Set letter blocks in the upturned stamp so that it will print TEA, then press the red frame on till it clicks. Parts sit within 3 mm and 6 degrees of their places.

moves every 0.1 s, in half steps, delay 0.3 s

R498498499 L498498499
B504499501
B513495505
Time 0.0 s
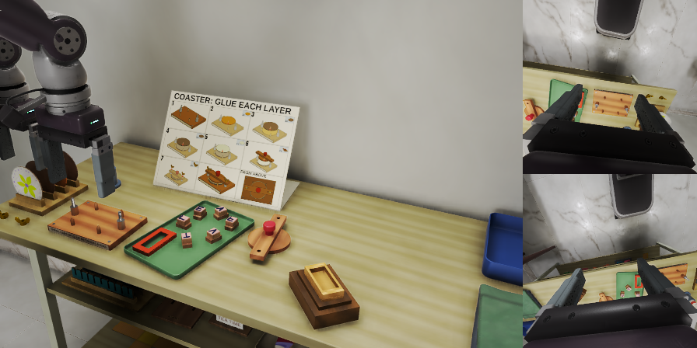C526 R430595424501600500411500546094e386505383 L381612479500600500411500546094e333518446

B526491511
B538487516
R508504509 B548484519
B555482522
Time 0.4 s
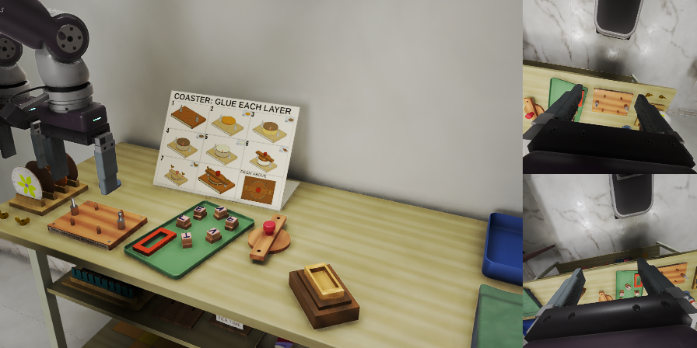C526 R432594429501600501410501544094e391505387 L383611482500600500410500545094e336518450

B558481524
B557481524
B554482522
B548484519
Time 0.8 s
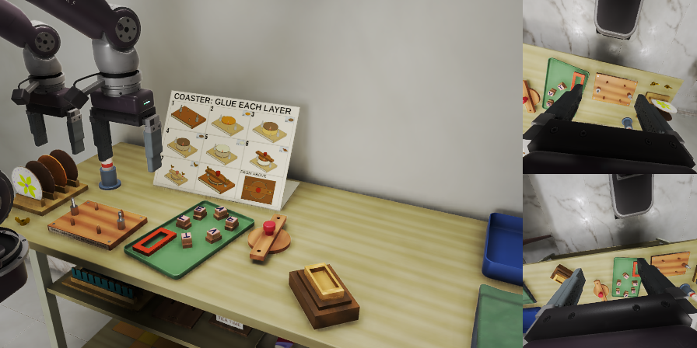C526 R448595453500600500408500538094e407505408 L395612504499600500408500539094e349518467

L495498496 B539487516
B528490512
B515495506
hold
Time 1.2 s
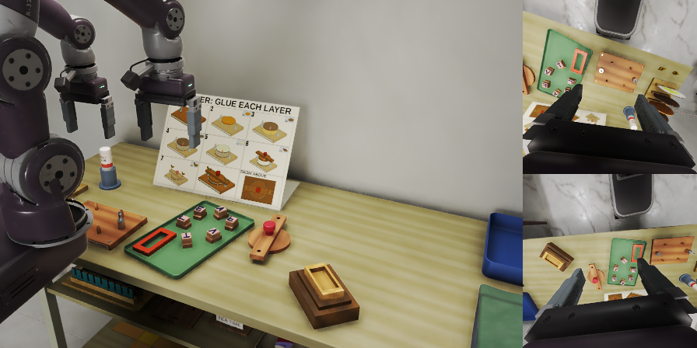C526 R460595478500600500405500532094e422505428 L404612525499600499405500533094e360517483

hold
hold
hold
hold
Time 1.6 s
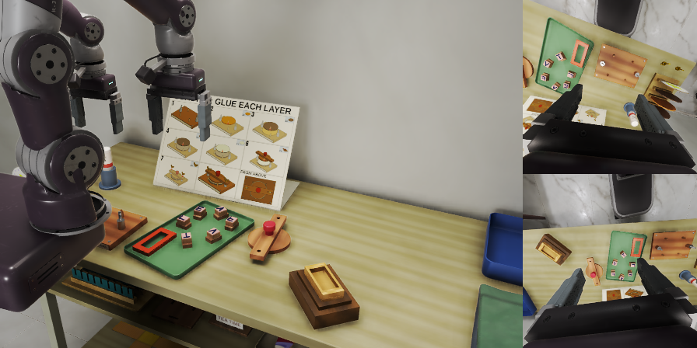C526 R460595479501600501405500532094e424505431 L404611525500600500405500532094e361517486

hold
hold
hold
R482506498500500500460 L482498509500496500500
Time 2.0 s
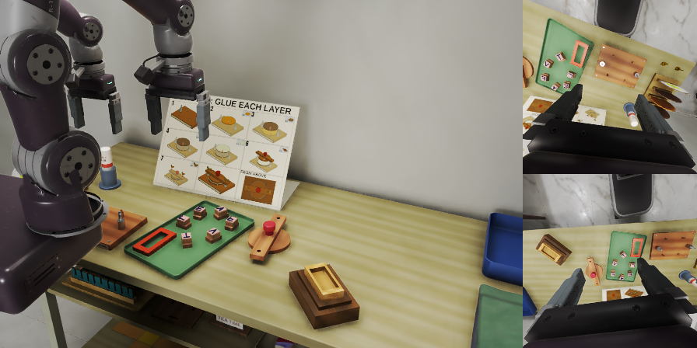C526 R461595480500600500405500532094e424505432 L405612527499600499405500532094e362518486

R465518503500504500460 L468498525500490500500
R446536509500512500460 L447500543500480500500
R430552512500520500500e500500513 L435500554500472500500
R432562515500528500500e508500526 L441498548500476500500
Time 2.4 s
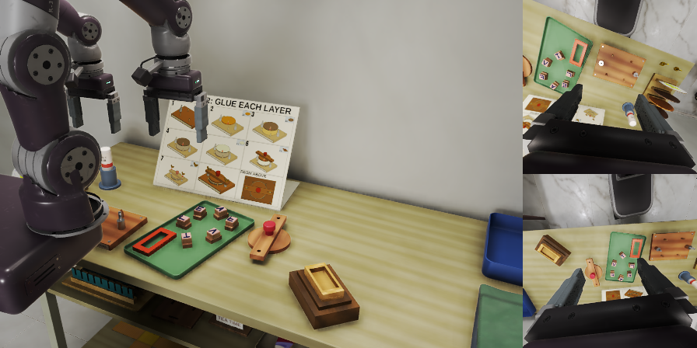C526 R458597480500600500406500533094e424505432 L402612529499600499404500529094e360518487

R443564518502534501460e513506542 L459498533502486501500
R461570522502536501485e516512558 L480500516
R472574526502536501500e520520572
R488576530502536501500e525528582 L500498500500500500500
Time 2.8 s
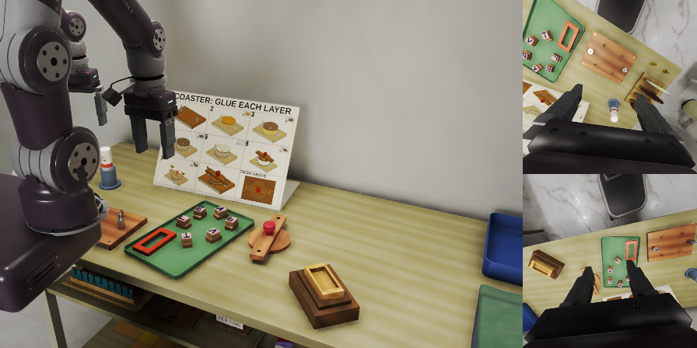C526 R444610484501600500414501551049e425506438 L390612539500600499401500513094e356517492

R499576534502538501500e528536586
R511574536502538501500e532542585
R522572535502536501500e534548579
R529572533502536501500e536550574
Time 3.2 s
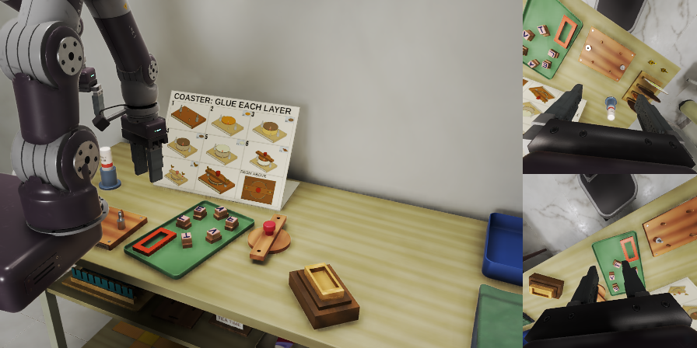C526 R441627491501600500431501573043e430512455 L390612540500600499401500513094e356517492

R533572534503538499500e538558568
R534572537503538499500e537560565
R534572537503536499500
R533578534503530499500
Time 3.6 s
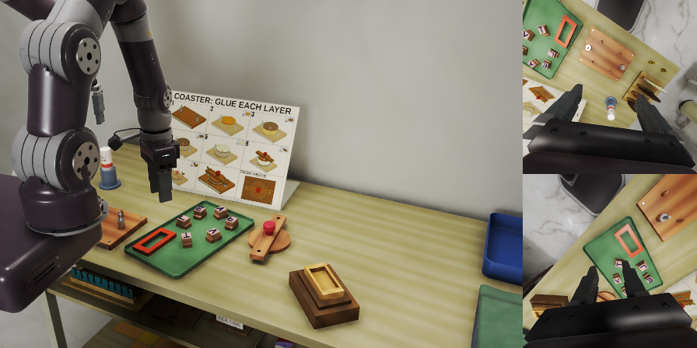C526 R447643499500600499454500589043e437523472 L390612539500600499401500513094e355517492

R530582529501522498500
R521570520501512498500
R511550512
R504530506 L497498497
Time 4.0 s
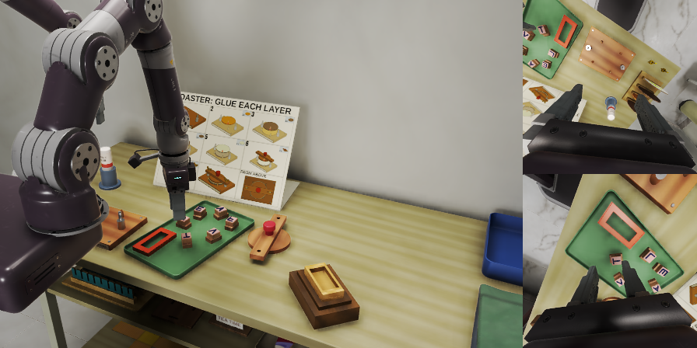C526 R454662507500600499475501597043e445538484 L390612540500600499401500513094e355517492

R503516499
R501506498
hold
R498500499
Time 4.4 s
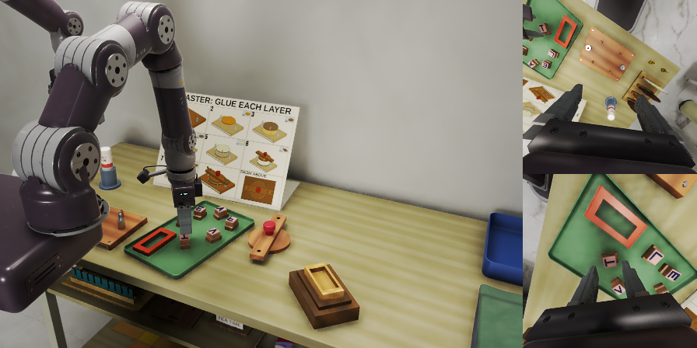C526 R456668508500600500476500597043e447545488 L389612539500600499401500513094e355517491

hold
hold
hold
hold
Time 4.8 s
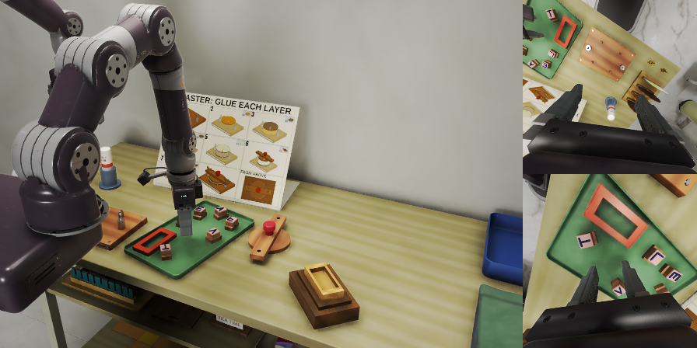C526 R456668509500600500476500597043e447546489 L389612539500600499401500513094e355517492

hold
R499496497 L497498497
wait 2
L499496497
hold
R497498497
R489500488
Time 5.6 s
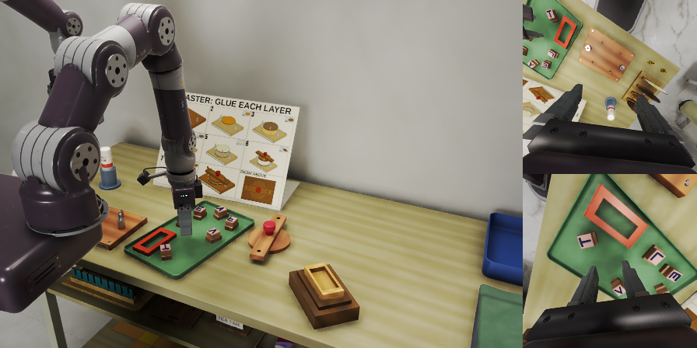C526 R456668508500600500476500597043e447545488 L389612539500600499401500513094e355517491

R479500476
R466502463502498501500
R459502454500496500500
R464502458500496500500
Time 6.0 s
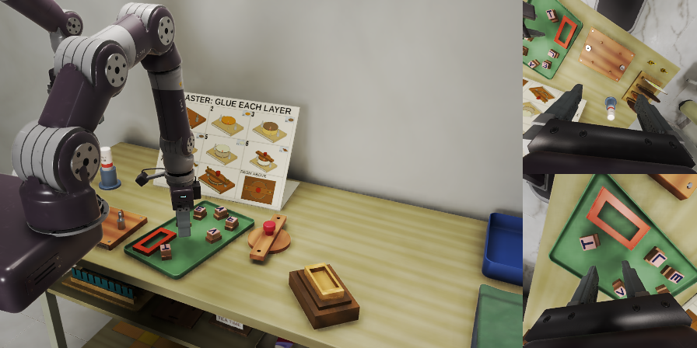C526 R453668506500600500476500597043e446545488 L389612539500600499401500513094e355517491

R472500469
R484500480
R490500486
hold
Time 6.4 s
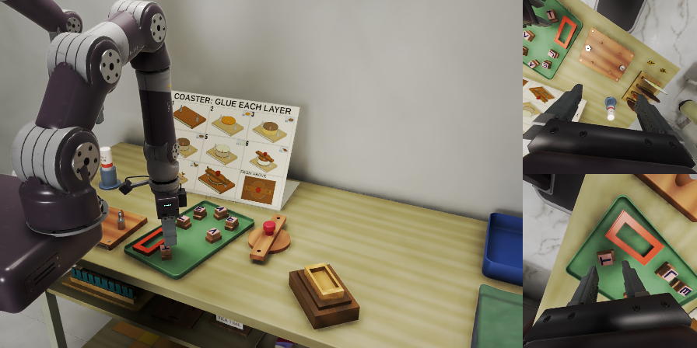C526 R446669497500600501474499596043e443544488 L389611539500600499401500513094e355517491

R497500497
hold
hold
hold
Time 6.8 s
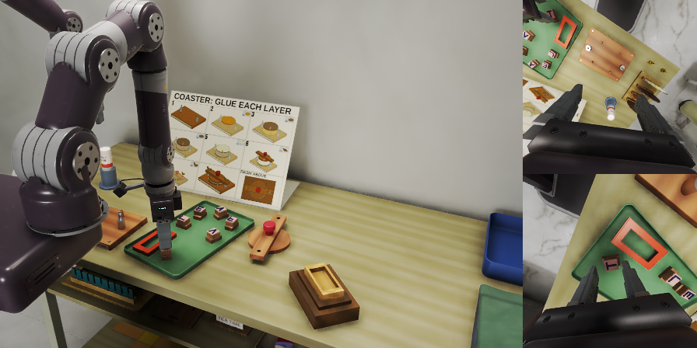C526 R445669496500600500474500596043e442544488 L389611539500600499401500513094e355517491

R498506499
R497514501
R497520503e499522502 Le502500501
R497522501500498500500e498526499 Le501500503
R498520499e500522500
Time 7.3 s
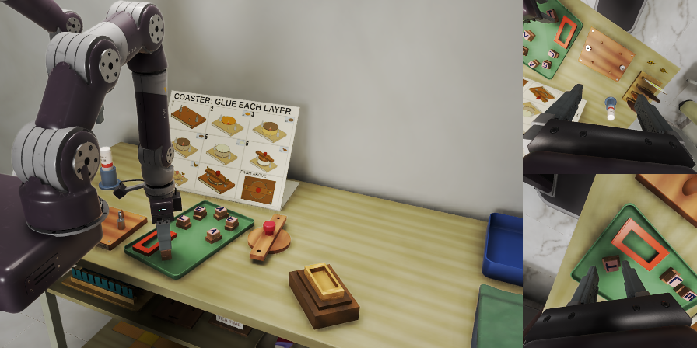C526 R445672497500600500474500597043e442545489 L389611539500600499401500513094e355517491

R499516497e500520500 Le498504499
R499508497e501512498 Le500500500
hold
hold
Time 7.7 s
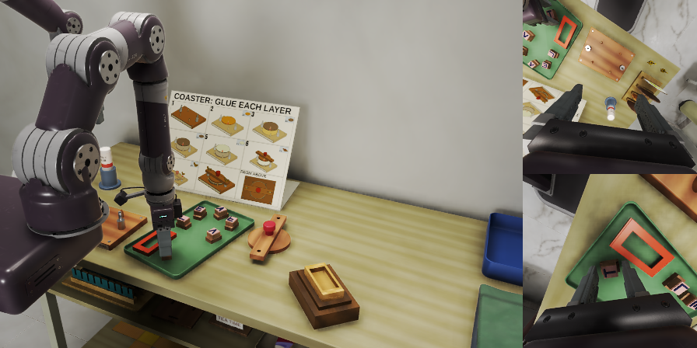C526 R444676497500600500473500596043e442550488 L389611539500600499401500513094e355518491

R499500497500500500460
R499500497500500500460
R500498500500500500465
hold
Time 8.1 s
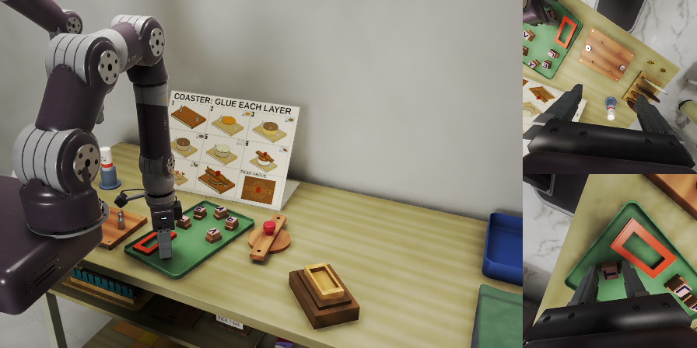C526 R444676497500600500473500596035e442551488 L389611539500600499401500513094e355517491

hold
hold
R499482497
R501460498
R510436495500498500500
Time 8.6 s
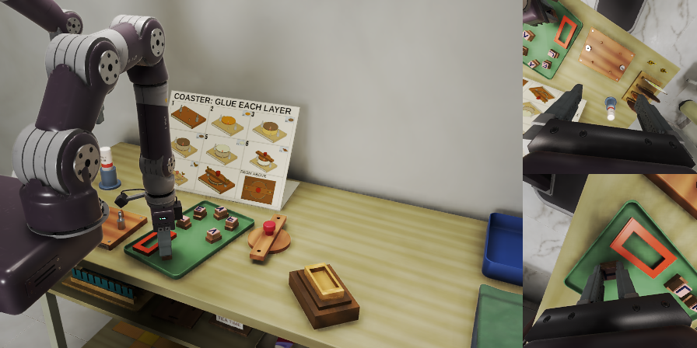C526 R445676497500600500473500596025e442551488 L389612539500600499401500513094e355517491

R524422487500494500500
R551432473500482500500
R579454462500468500500
R594476454498454499500
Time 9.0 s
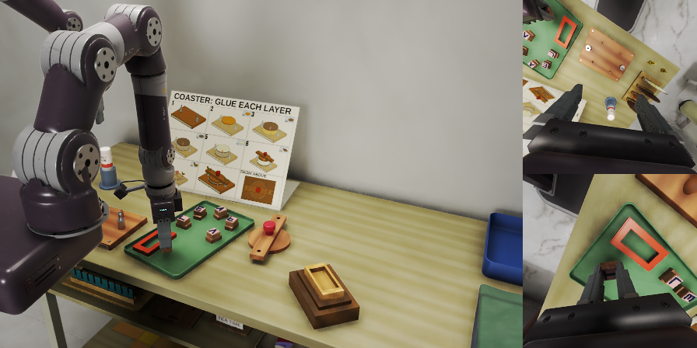C526 R446666496500600501472499596025e442539482 L389612539500600499401500513094e355517491

R600488450498444499500
R600494450498440499500
R600496450501440498500
R600496450501438498500
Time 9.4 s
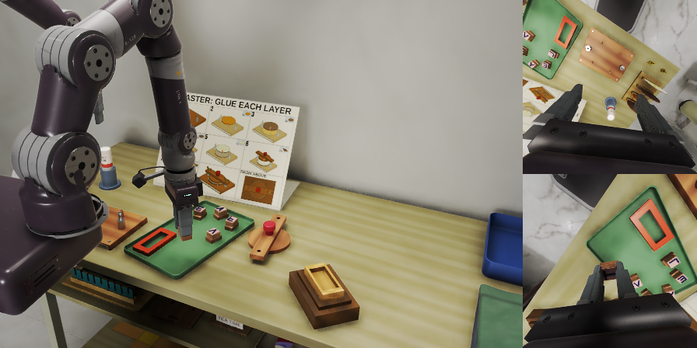C526 R463658488500600501447499585025e454534471 L389611539500600499401500513094e355517491

R598496449499440497500
R600494450499440497500
R600496450499438497500
R600496450501438498500
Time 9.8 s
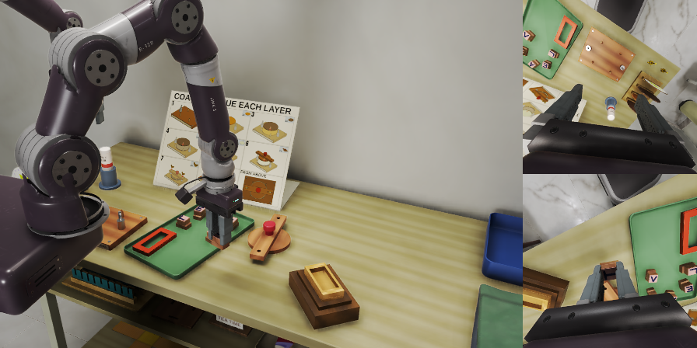C526 R485657478499600501415499553025e467536460 L389611539500600499401500513094e355517491

R598496449501440498500
R598494449499442496500
R597494451499446496500
R597498451499456497500
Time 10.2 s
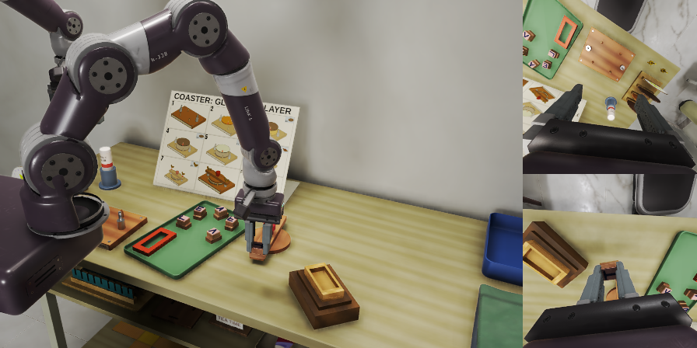C526 R507656467499600501401499510025e477539451 L390611539500600499401500513094e355517491

R590504453501470498500
R570512463501484498500
R546516476499494497500
R524516487
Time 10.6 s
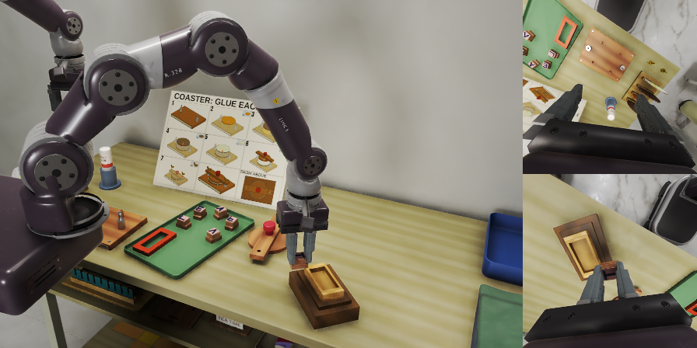C526 R530656456500600501404500473025e486547444 L389611539500600499401500513094e355517491

R506512494
R499506497 L496500499
R498502499
hold
